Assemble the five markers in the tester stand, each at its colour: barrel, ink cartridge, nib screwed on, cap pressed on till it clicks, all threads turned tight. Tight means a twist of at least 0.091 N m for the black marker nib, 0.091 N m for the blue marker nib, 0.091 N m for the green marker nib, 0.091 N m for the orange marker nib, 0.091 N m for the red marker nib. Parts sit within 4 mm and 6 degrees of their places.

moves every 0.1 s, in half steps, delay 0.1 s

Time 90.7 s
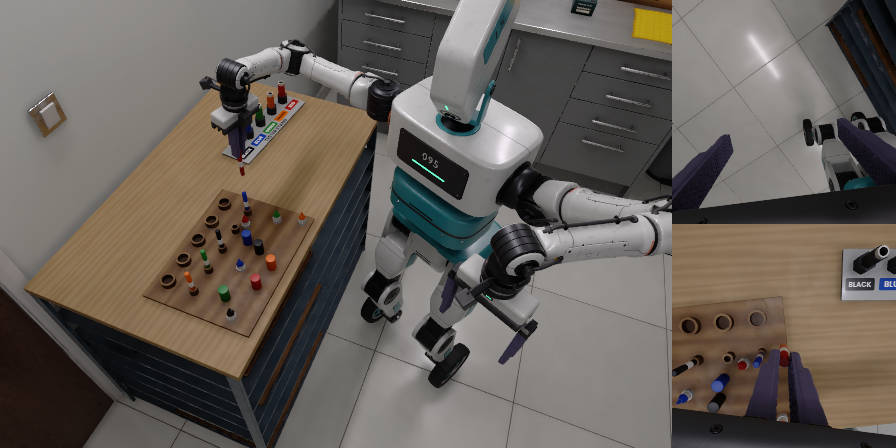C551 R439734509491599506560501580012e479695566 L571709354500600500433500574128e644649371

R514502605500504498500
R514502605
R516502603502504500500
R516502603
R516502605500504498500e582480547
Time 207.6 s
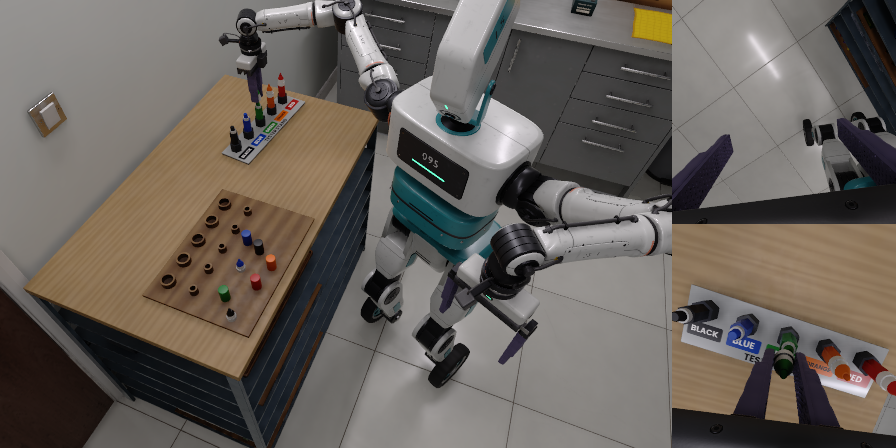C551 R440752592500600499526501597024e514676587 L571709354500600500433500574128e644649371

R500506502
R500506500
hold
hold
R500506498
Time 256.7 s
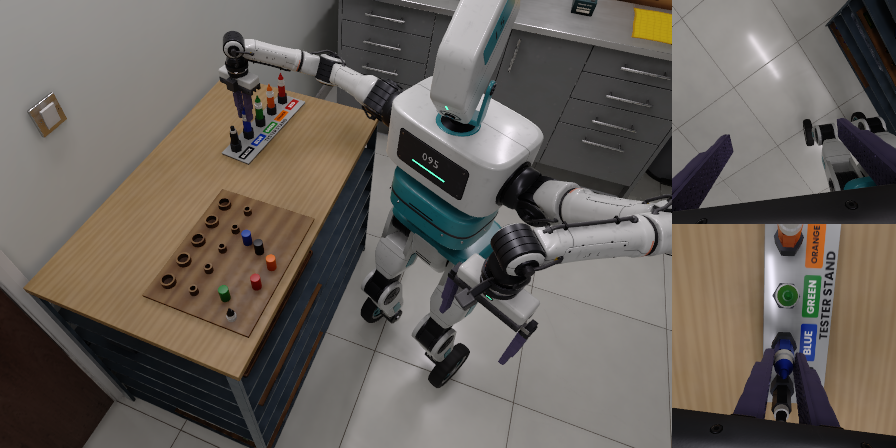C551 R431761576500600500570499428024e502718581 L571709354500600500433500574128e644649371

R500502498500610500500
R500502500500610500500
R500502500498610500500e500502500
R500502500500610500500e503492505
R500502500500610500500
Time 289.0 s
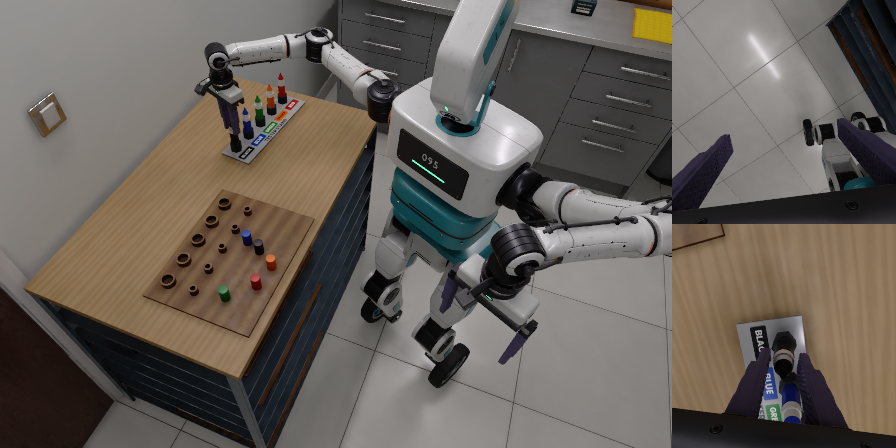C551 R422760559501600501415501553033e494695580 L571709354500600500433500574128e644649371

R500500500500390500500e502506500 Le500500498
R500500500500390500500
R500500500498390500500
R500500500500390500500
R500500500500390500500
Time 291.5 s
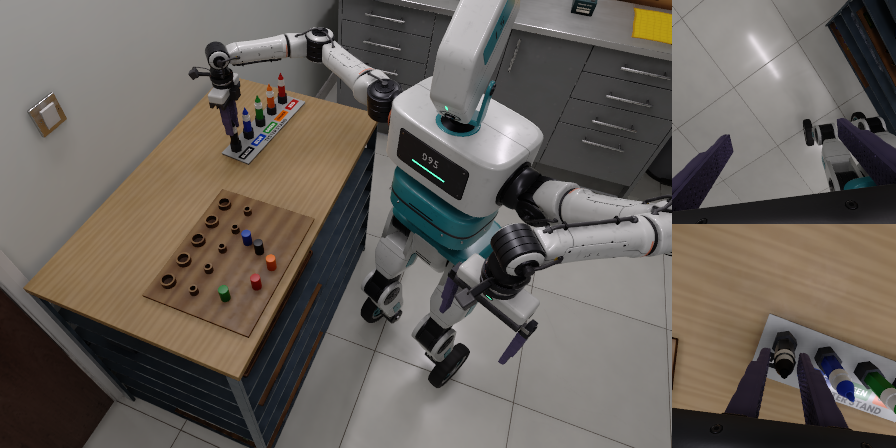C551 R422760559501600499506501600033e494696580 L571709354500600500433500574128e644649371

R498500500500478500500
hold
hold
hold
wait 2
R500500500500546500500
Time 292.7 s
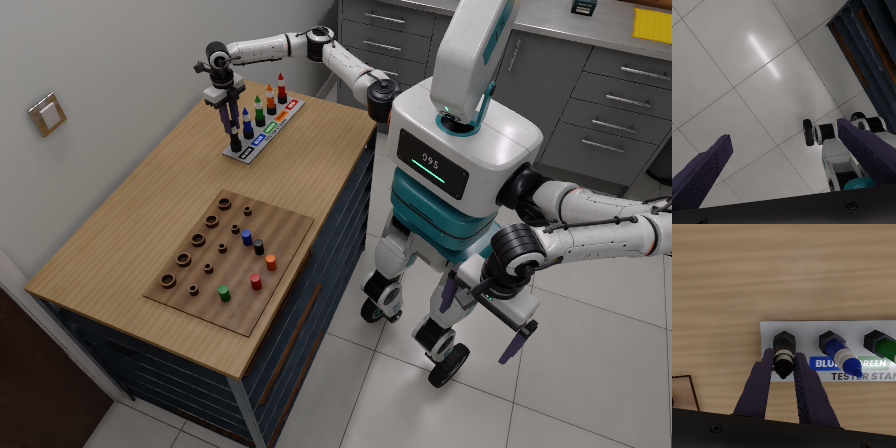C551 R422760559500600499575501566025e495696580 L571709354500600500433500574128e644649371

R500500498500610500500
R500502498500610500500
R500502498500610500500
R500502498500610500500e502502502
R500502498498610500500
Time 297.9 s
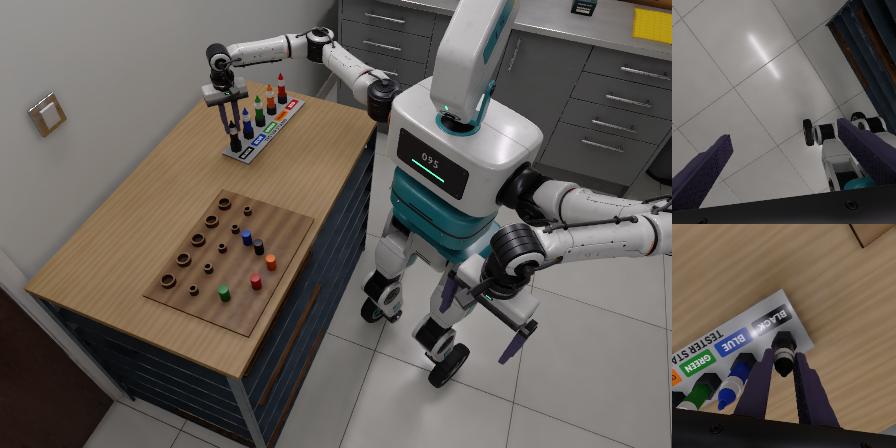C551 R422761559500600501402500480024e494696580 L571709354500600500433500574128e644649371

R498500498500614500500
R498500498500614500500e494504499
R498500498498610500500
R498500500498590500500
R500500502500564500500
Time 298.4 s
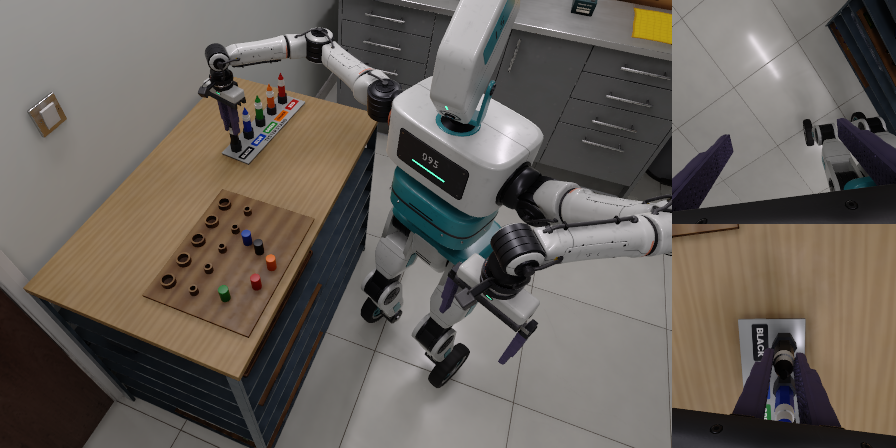C551 R422761559501600500430501571025e494696580 L571709354500600500433500574128e644649371

R500500502500536500500
hold
hold
R500500500502492500500
R500500500502484500513
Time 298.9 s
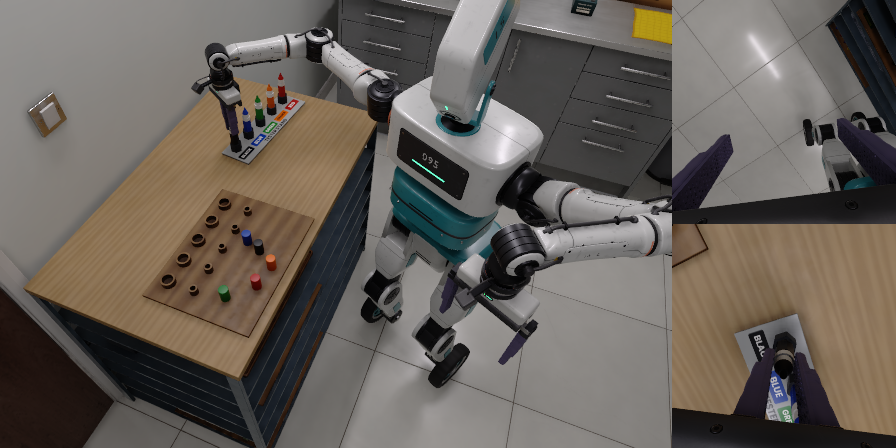C551 R422761559501600500441501581024e494695580 L571709354500600500433500574128e644649371

R500500500500488500500
hold
hold
hold
hold
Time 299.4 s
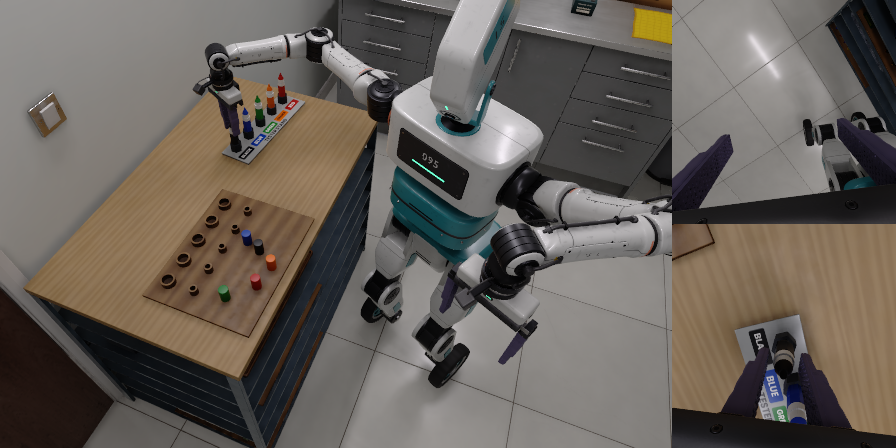C551 R422761559501600500436501576037e494695580 L571709354500600500433500574128e644649371

R500496500
R500476500
R500450500
R500424498
R502416488500496500504
R511448455500488498500
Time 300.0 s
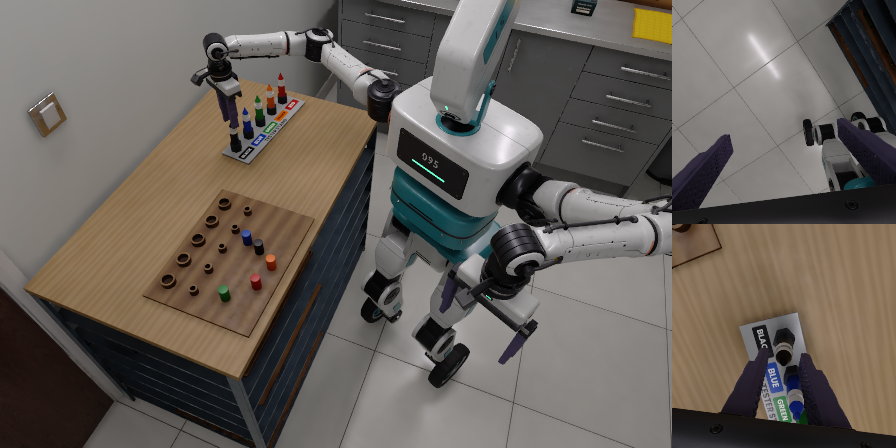C551 R422748559501600500435501576037e492695579 L571709354500600500433500574128e644649371

R520490420500478498500
R524512403500472500500
R524518401500472500500
R524520401500472500500
R524520401498472500500
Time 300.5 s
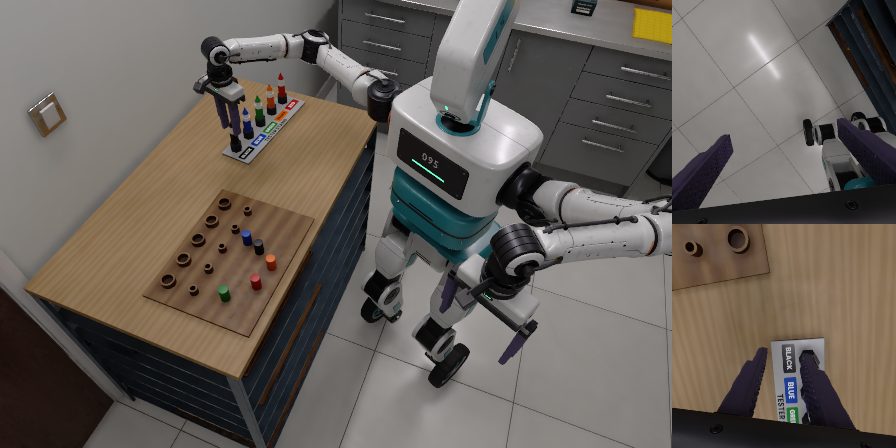C551 R428746536501600501420500560041e488695575 L571709354500600500433500574128e644649371

R524520403498474500500
R524518403500474500500
R524518401498472500500
R524520401498472500500e462500456 Le500498500
R524520403500472500500
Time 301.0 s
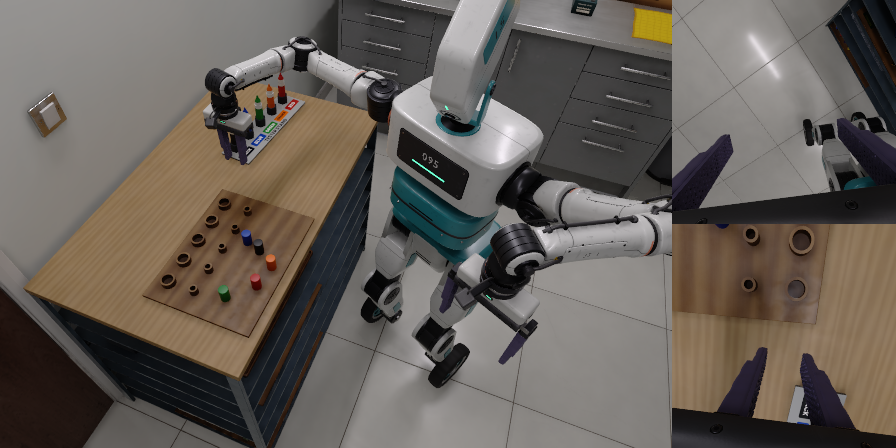C551 R434752509501600501407500537041e478697565 L571709354500600500433500574128e644649371

R522516400498472500500
R524520403498472498500
R522518402498474500500
R524520401500474502500
R524520401500472500500
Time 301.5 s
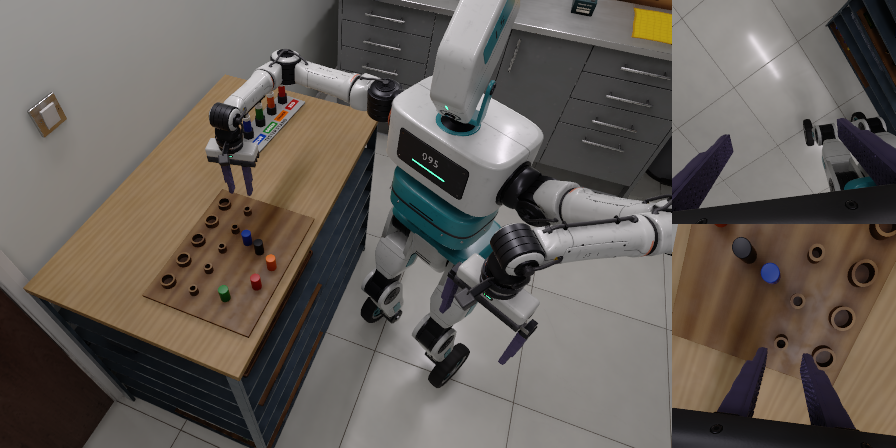C551 R440757481501600501401500512041e467698548 L571709354500600500433500574128e644649371

R524518403498472500500
R524518403498472500500
R524518403498474500500e482500419
R524518401498474500500e487504414
R522518400498472502500e492508409
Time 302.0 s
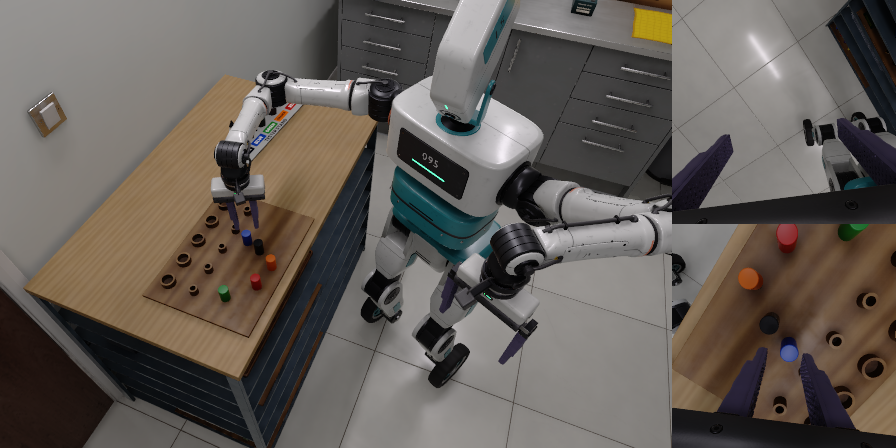C551 R446762454501600501401501485041e461700525 L571709354500600500433500574128e644649371

R524520403498472502500e498508410
R524518403498474502500
R522518409500474500500
R517514426500478500500
R512510449498486502500
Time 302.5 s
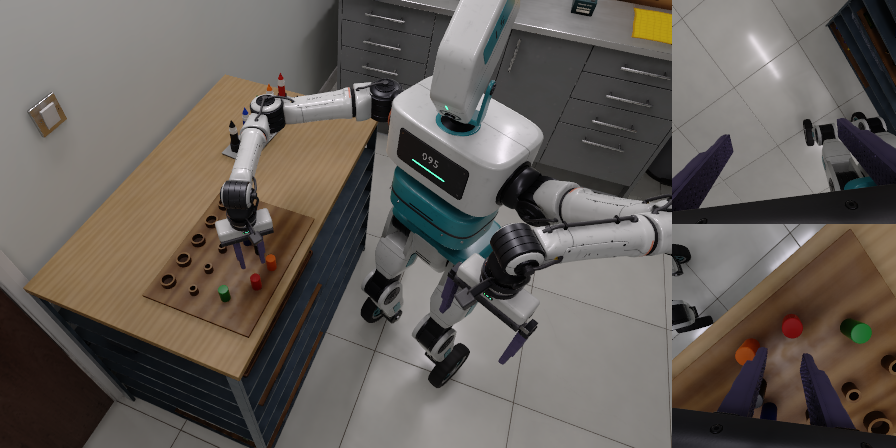C551 R453767428501600501408501461041e463702500 L571709354500600500433500574128e644649371

R505504475498494502500
hold
hold
hold
hold
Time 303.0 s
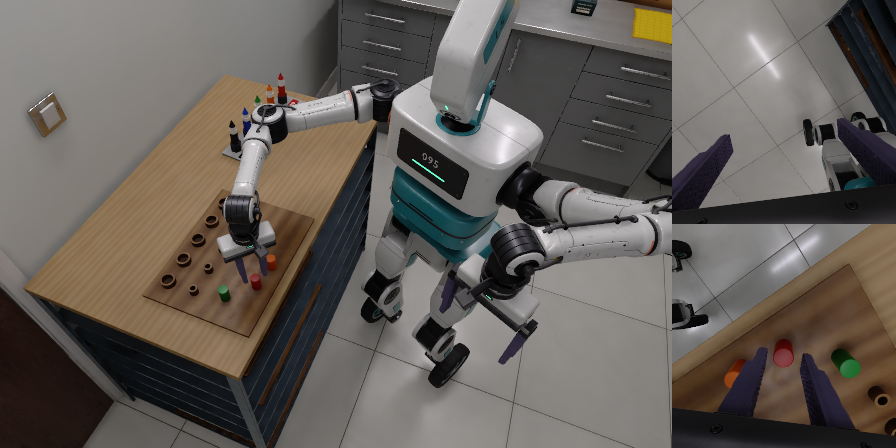C551 R454768423500600500410500457041e463703497 L571709354500600500433500574128e644649371

R500522502
R500544502
R500548502
R500538500
R502522500
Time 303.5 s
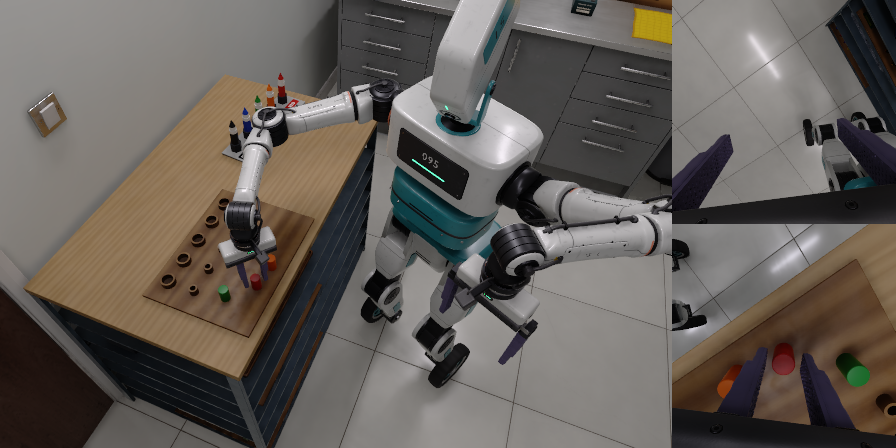C551 R453776423500600500410500457041e464707498 L571709354500600500433500574128e644649371

R500508500
hold
R500500500500500500473
hold
hold
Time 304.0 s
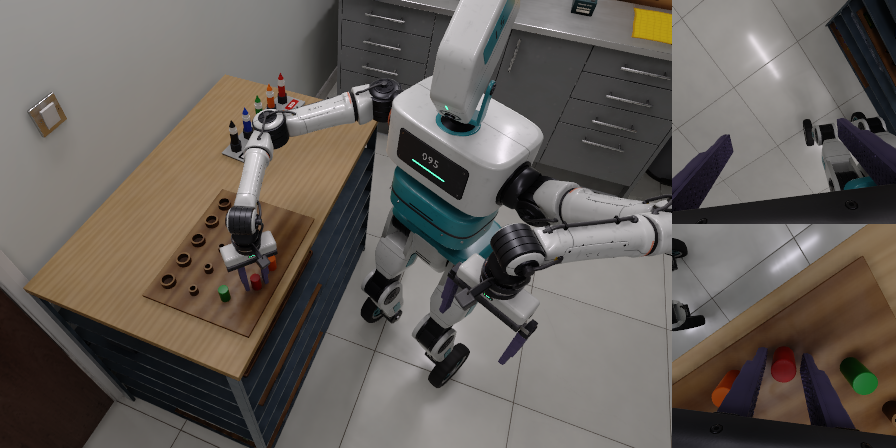C551 R454778423500600500410500457041e464707498 L571709354500600500433500574128e644649371

hold
hold
hold
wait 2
R499474504
R499448514
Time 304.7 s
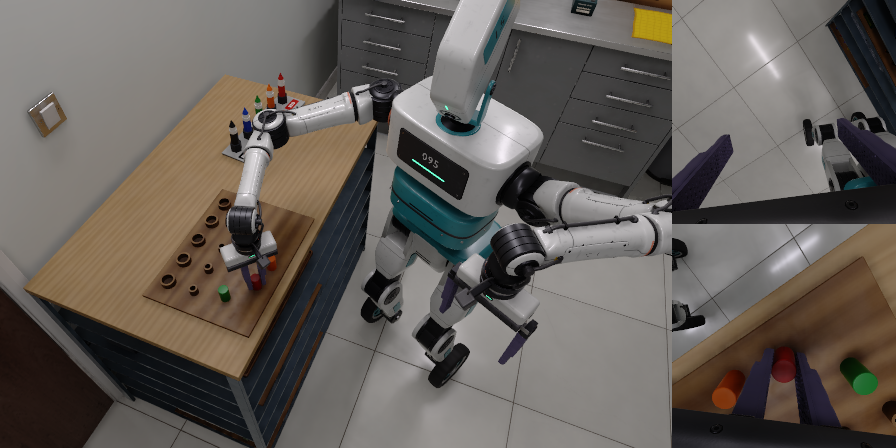C551 R454776424500600500410500457026e463706498 L571709354500600500433500574128e644649371

R500438543
R502442572
R502458592
R502478604
R501486608
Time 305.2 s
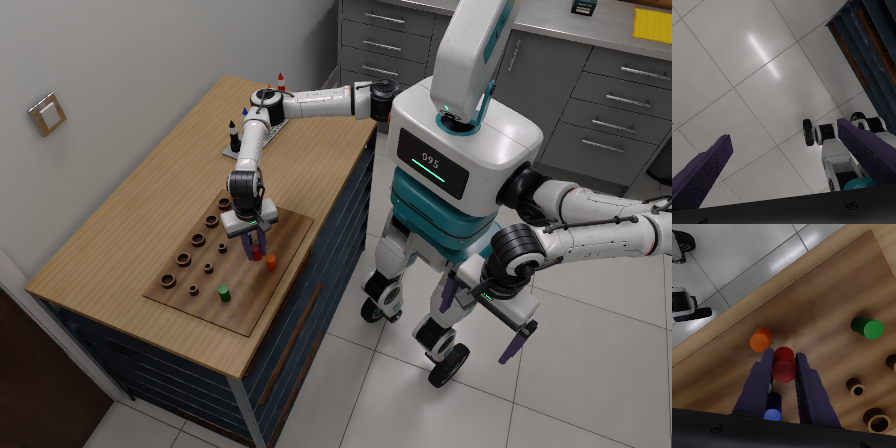C551 R454763443499600499410499457026e461701519 L571709354500600500433500574128e644649371

R501488608
R501488608
R503488609
R503486609
R501486608
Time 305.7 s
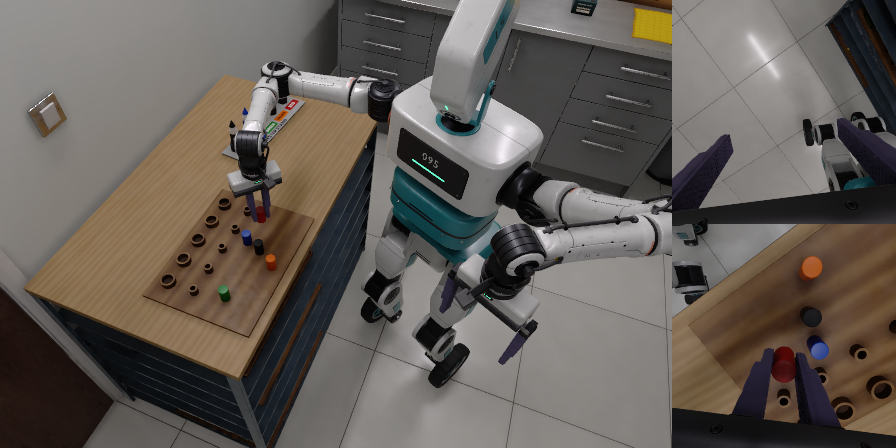C551 R454760473500600499410499457026e467699547 L571709354500600500433500574128e644649371

R501486606
R501486606
R501486606
R501486606
R501486606
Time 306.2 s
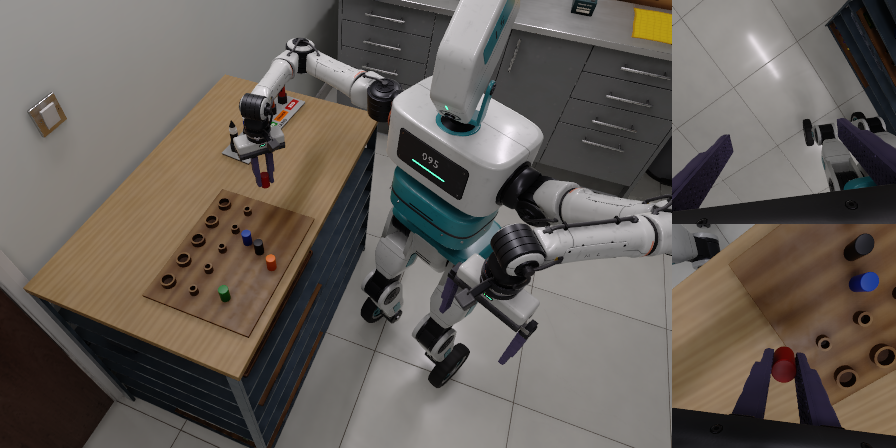C551 R455756503500600500410500457026e484696572 L571709354500600500433500574128e644649371

R501486606e575496566
R501486608
R501486608
R501486606
R501486606e571500533
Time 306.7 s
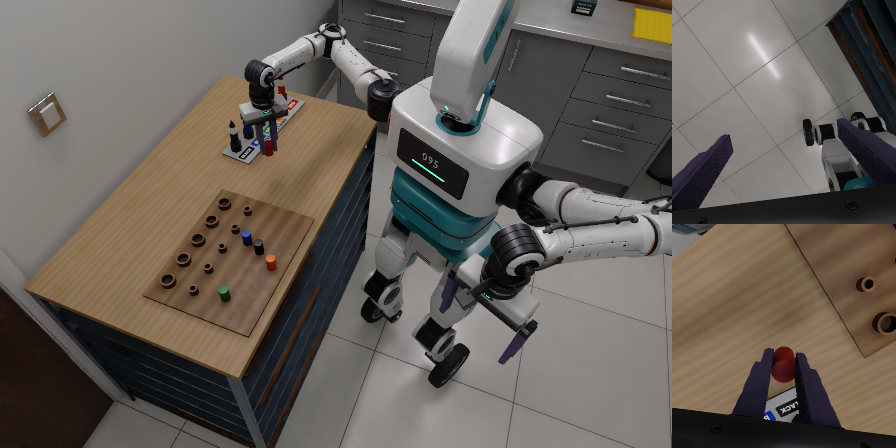C551 R456752532500600500410500457026e507695587 L571709354500600500433500574128e644649371

R499486606e564504525
R501486606
R501486606e560480516
R501486608
R501486608e546474507
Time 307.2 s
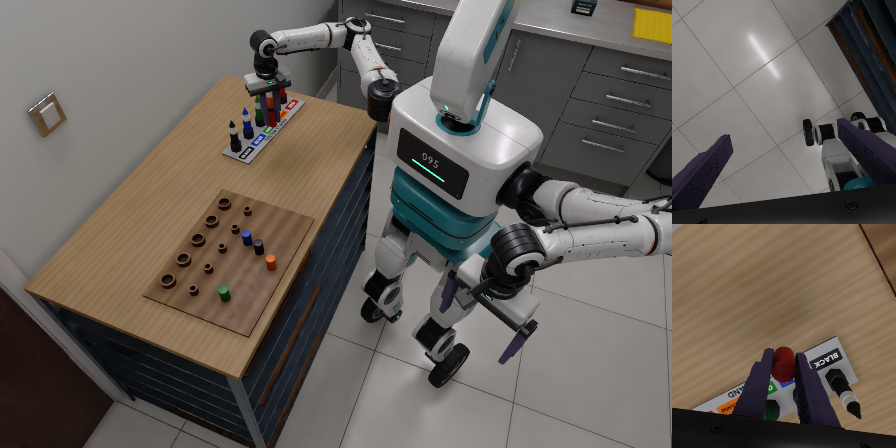C551 R456748562500600500410500457026e524693592 L571709354500600500433500574128e644649371

R501486606e538470504
R499484606e528478502
R499484606e516490501
R501486606e508500502
R501488606
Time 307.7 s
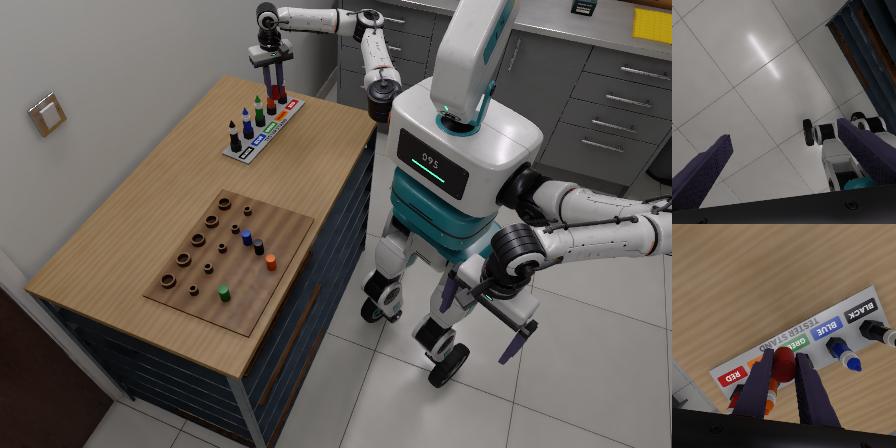C551 R457744592500600499410500457026e531688593 L571709354500600500433500574128e644649371

R501488608
R501486608
R499486606
R499492598
R498512569
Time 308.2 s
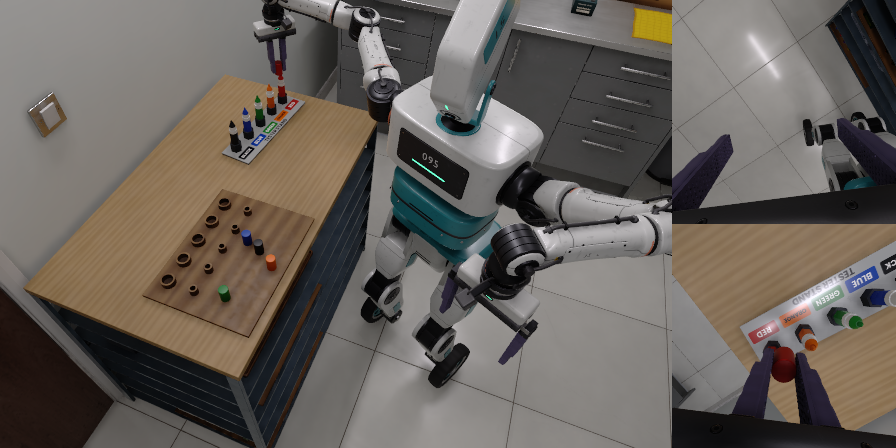C551 R457740620500600499410500457026e525686592 L571709354500600500433500574128e644649371

R498528538
R497522516
hold
hold
hold
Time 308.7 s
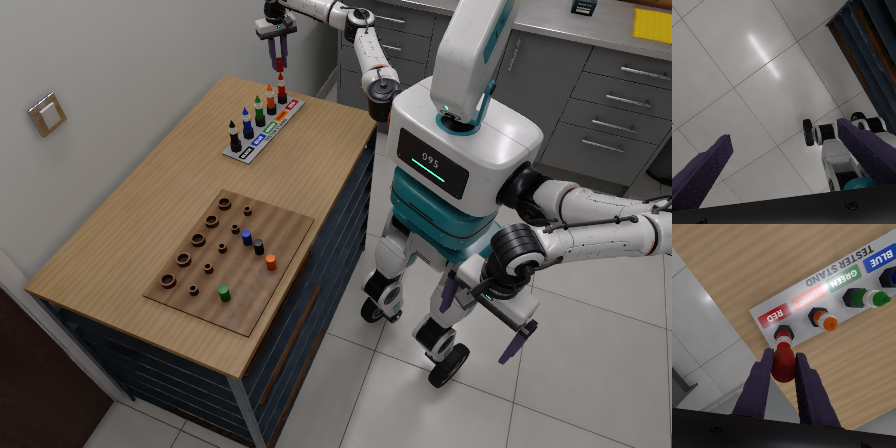C551 R457744626500600500410500457026e524687592 L571709354500600500433500574128e644649371

R500514500
R500528500e502516502
R500534500e504522503
R500532500
R500528500
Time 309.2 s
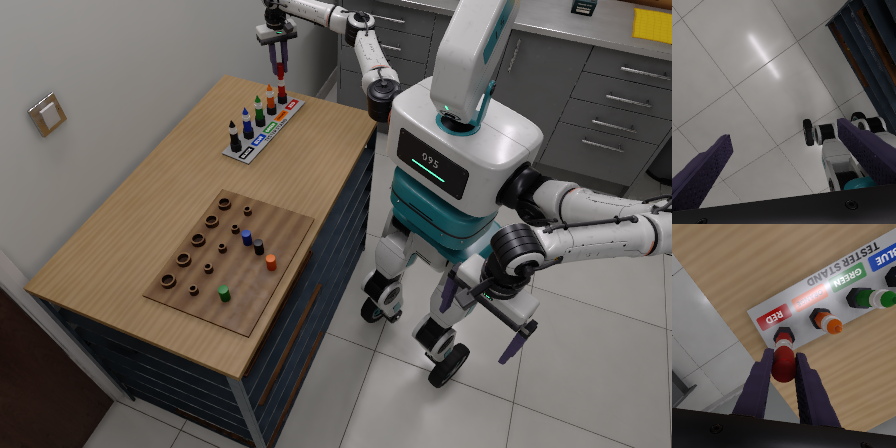C551 R457751626500600500410500457026e524691592 L571709354500600500433500574128e644649371

R500524500
R500520500
R500518500
R500518500
R500518500
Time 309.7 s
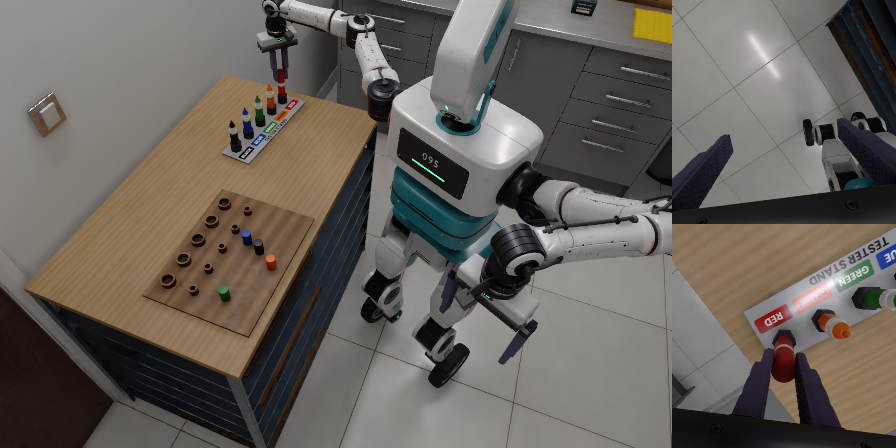C551 R457756626500600500410500457026e525692593 L571709354500600500433500574128e644649371

R500524500
R500528502
R500528502
hold
R498528502
hold
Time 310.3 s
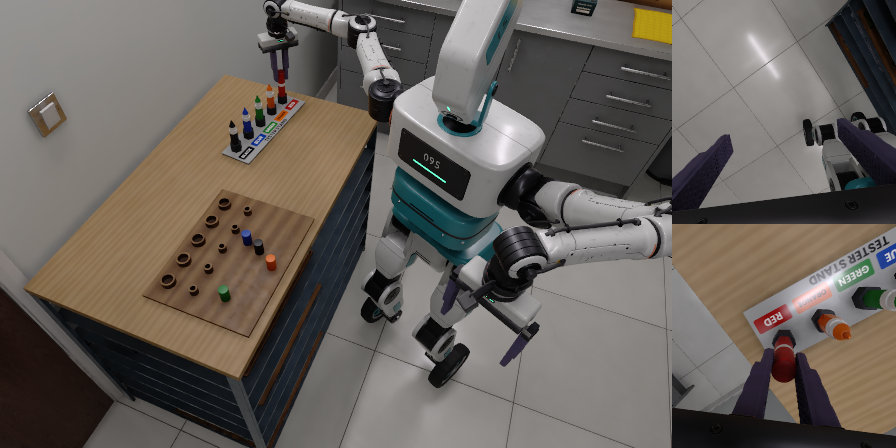C551 R457756626499600501410499457026e525692593 L571710354500600500433500574128e644649371

R498526502
R500514502
R500502500498500498513
R500500500
hold
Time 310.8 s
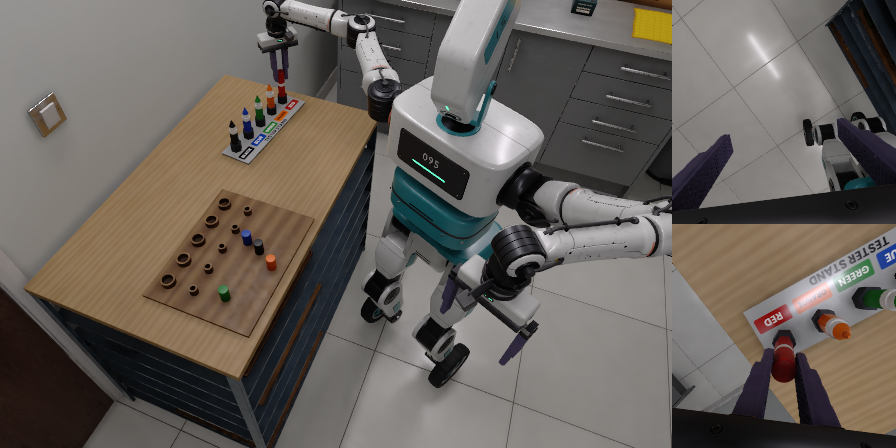C551 R457756626500600500410500457026e525692593 L571709354500600500433500574128e644649371

hold
hold
hold
R500494500
R500472500
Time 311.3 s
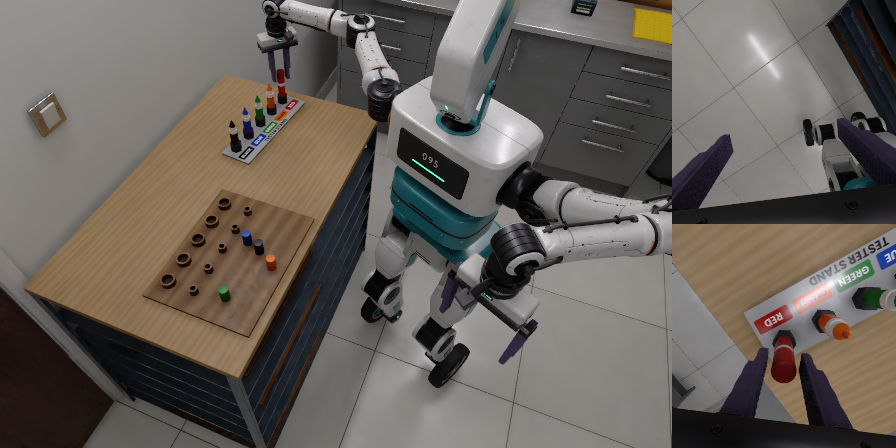C551 R457756626500600500410500457039e525692592 L571709354500600500433500574128e644649371

R501448496
R502438478500498500503e506480499
R501440455e514486501
R502468427
R505500405500498498500
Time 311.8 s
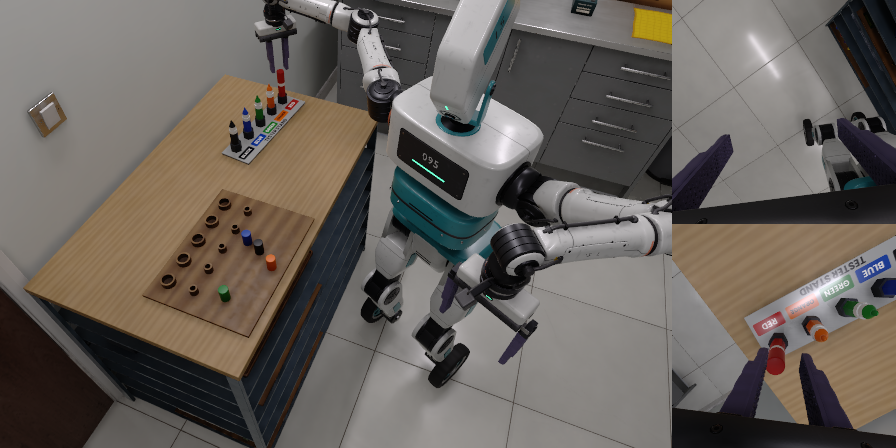C551 R458742616500600501410500456039e528687593 L571709354500600500433500574128e644649371

R505514393498496500500
R504514389e516508503
R504514389498498500500e510510502
R504516389498496500500e496510501
R504516389
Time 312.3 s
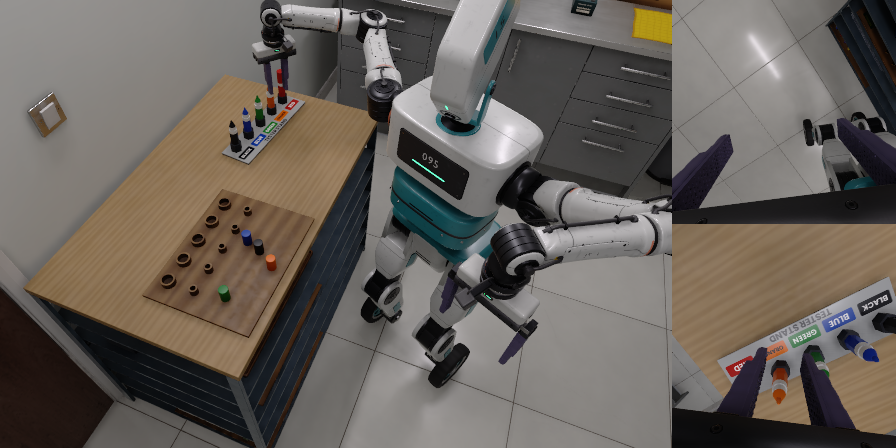C551 R459746586500600501412501453042e533689593 L571709354500600500433500574128e644648371

R502514388496498499500
R504514391498496500500
R504514391e464506495
R504514391498498500500e456510493
R504514391496496499500e449506490
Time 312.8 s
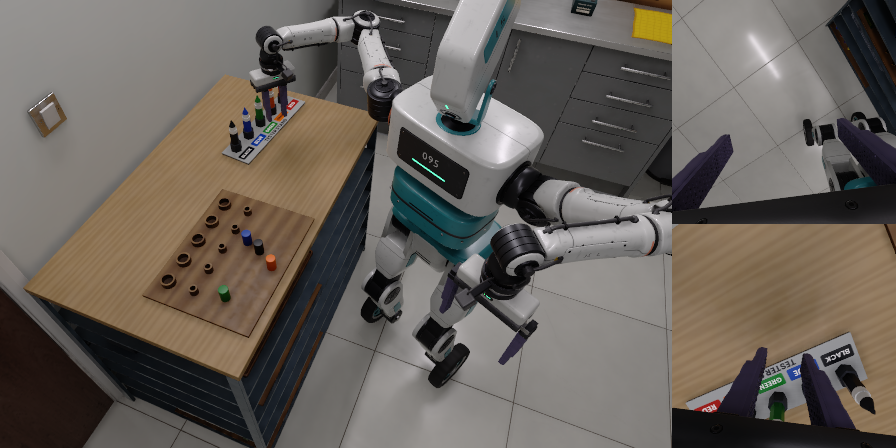C551 R459749556500600501413500451042e525690592 L571709354500600500433500574128e644649371

R504512391e442504486
R504512391498498500500e431508480
R503514393500498500500
R503514393500496500500
R504514391498496500500
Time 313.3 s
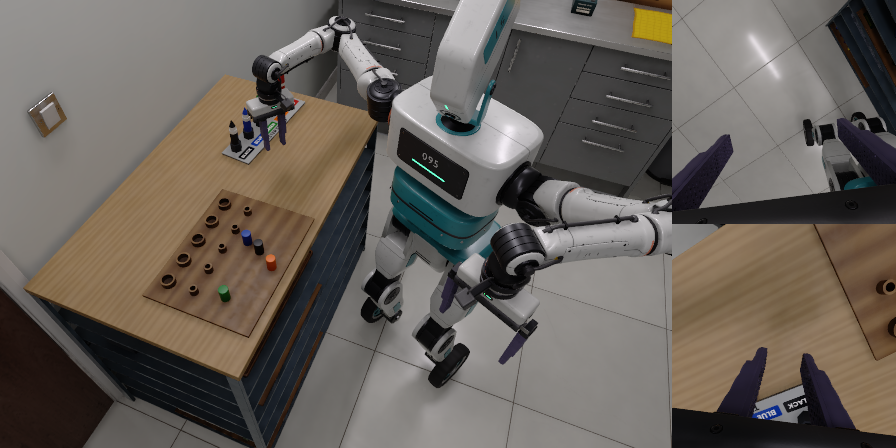C551 R460753526500600501414500448042e505691586 L571709354500600500433500574128e644649371

R504512391
R503512393498498500500
R503512393498496500500
R503514393
R504514391500498500500
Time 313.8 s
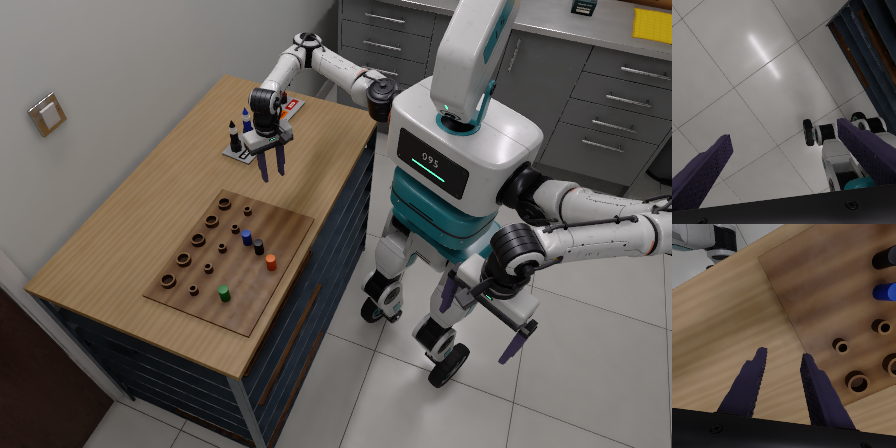C551 R461757496500600500416500446042e481697568 L571709354500600500433500574128e644649371

R504512391500496500500
R503512393
R505512393498498502500e453512401
R505512391498496502500
R504512391
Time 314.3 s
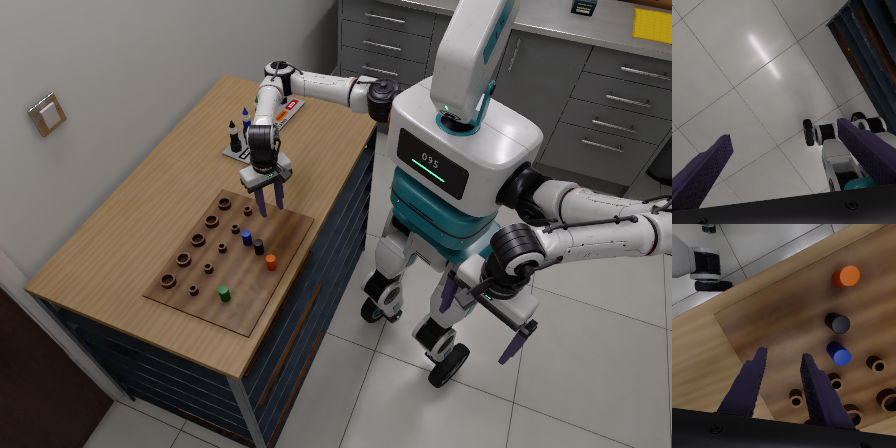C551 R462760469500600501417501444042e467702546 L571709354500600500433500574128e644649371

R503514393498498500500
R503514393498496500500
R504516399
R503526433
R500536471
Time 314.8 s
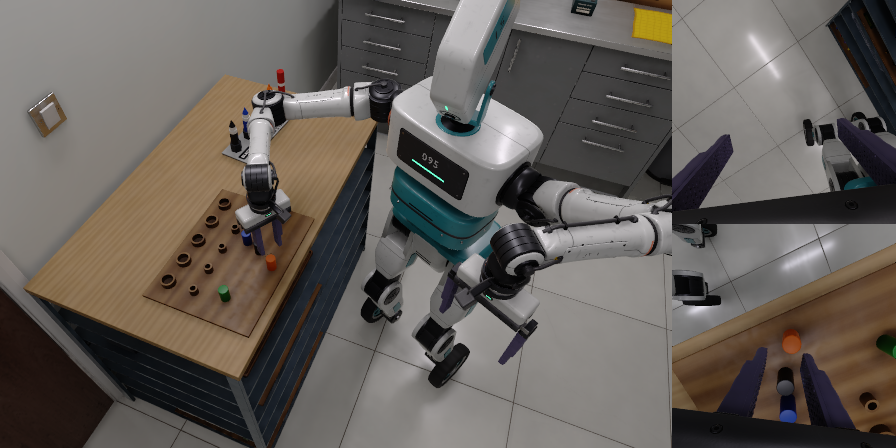C551 R463765440501600501419501442042e461706514 L571709354500600500433500574128e644649371

R497526493
R498510500
hold
hold
R500522500
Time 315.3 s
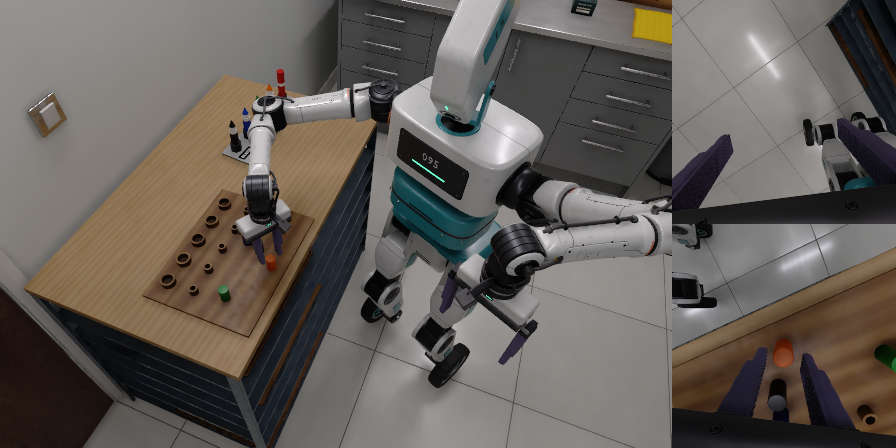C551 R462768439500600500419500442042e461708514 L571709354500600500433500574128e644649371

R502542502
R502546502
R500538500
R500522500
R500508500500498502500
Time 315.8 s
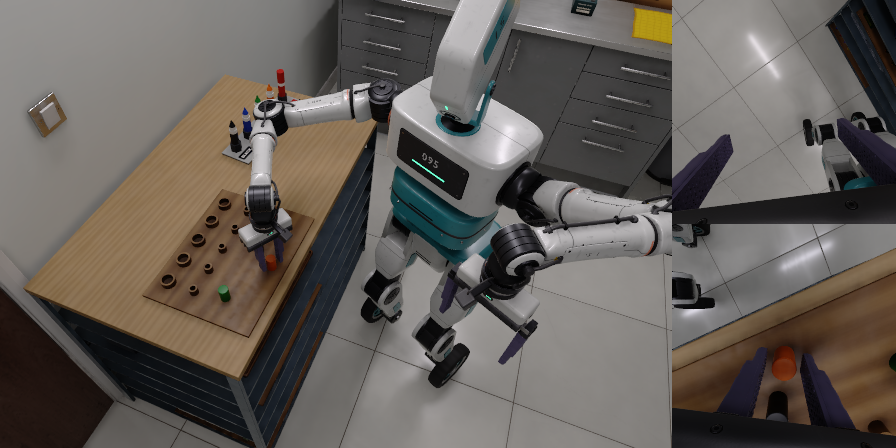C551 R463778439501600500419500442042e462712514 L571709354500600500433500574128e644649371

hold
R500500500500500500473
hold
hold
hold
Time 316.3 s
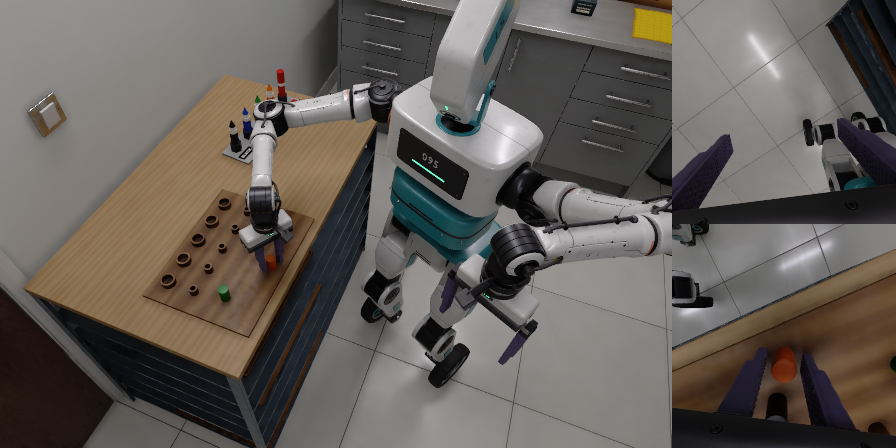C551 R462778439500600500419500442042e462712514 L571709354500600500433500574128e644649371

hold
hold
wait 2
R499474504
R500450512
R497438536
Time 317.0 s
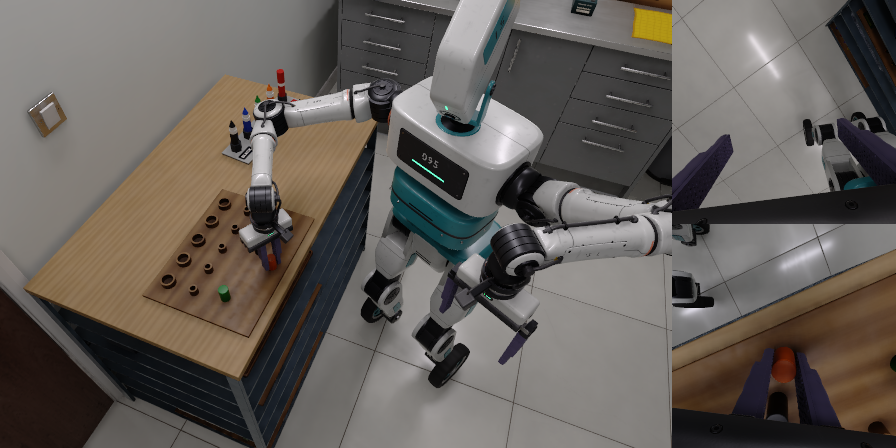C551 R462774439500600500419500441026e462710515 L571709354500600500433500574128e644649371

R493442566
R491456588
R493474598
R492484602
R492486602
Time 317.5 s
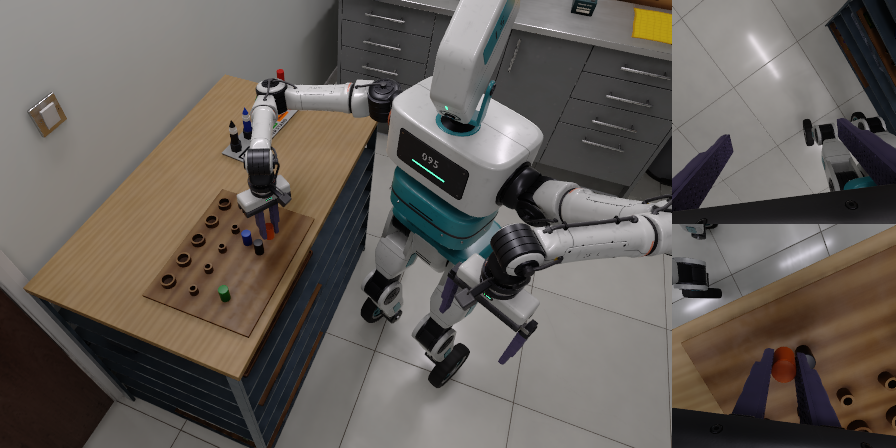C551 R461763461499600499419499442026e464704539 L571709354500600500433500574128e644649371

R492484602
R492484602
R490484602
R490484602
R492484602
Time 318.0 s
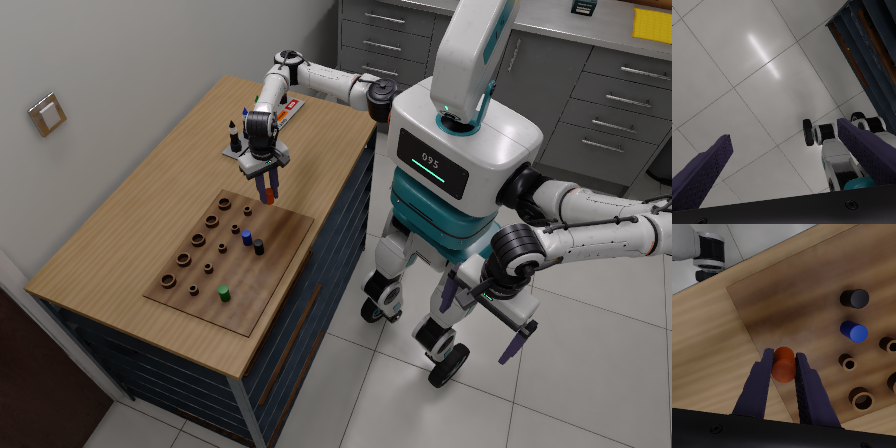C551 R458758489500600499419499441026e478699565 L571709354500600500433500574128e644649371

R492484602
R490484602
R490484602
R490484602e573484551
R492484602e571492543
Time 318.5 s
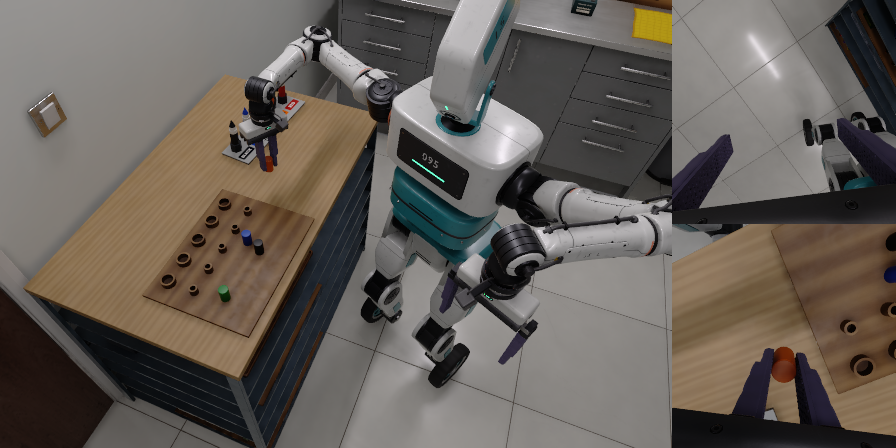C551 R456754517500600499419500441026e498692582 L571709354500600500433500574128e644649371

R490484602
R490484602
R492484602
R492484602e553496519
R490484602e542498513
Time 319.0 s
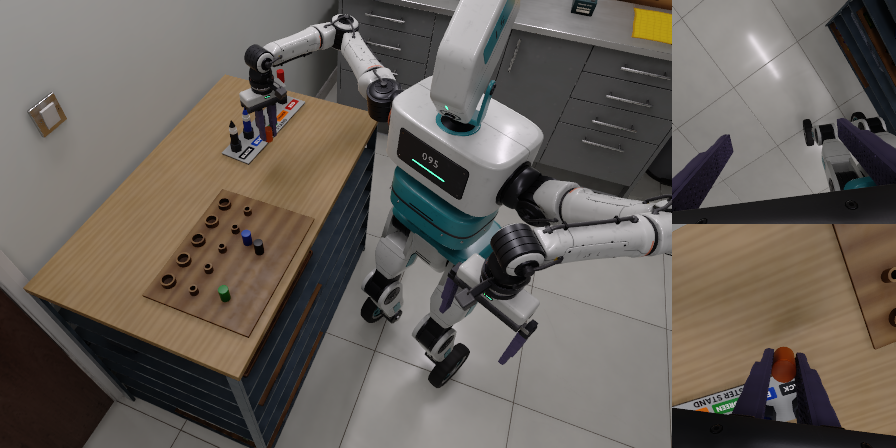C551 R454749546500600499419500441026e516690590 L571709354500600500433500574128e644649371

R490484602e535498509
R490484602e533500509
R492484602
R492484602
R490484602
